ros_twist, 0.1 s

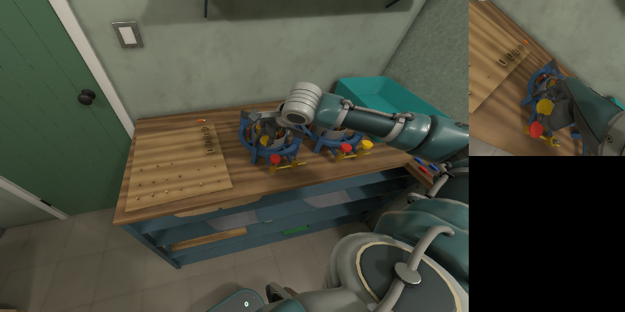R 464 -346 171, 0 0 -100, 97 -24 0, 20, tips 16 23 124, 15 70 125, 6 46 62, -10 43 56, -22 42 51. Base. Head -28 48. Camera 122 -42 582, 59 -31 -75, -47 -88 0

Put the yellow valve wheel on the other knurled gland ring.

twist: {linear: {x: -0.143, y: -0.239, z: -0.017}, angular: {x: 0.00, y: 0.00, z: 0.00}}
gripper: {position: 0.005}
thumb: {thumb_x: 0.000, thumb_y: 0.000, thumb_z: 0.000}
index: {index_x: 0.000, index_y: 0.000, index_z: 0.000}
middle: {middle_x: 0.000, middle_y: 0.000, middle_z: 0.000}
ring: {ring_x: 0.000, ring_y: 0.000, ring_z: 0.000}
little: {little_x: 0.000, little_y: 0.000, little_z: 0.000}
cmd_vel: {linear: {x: 0.000, y: 0.000}, angular: {z: 0.00}}
head: {pan: 0.00, tilt: 0.00}
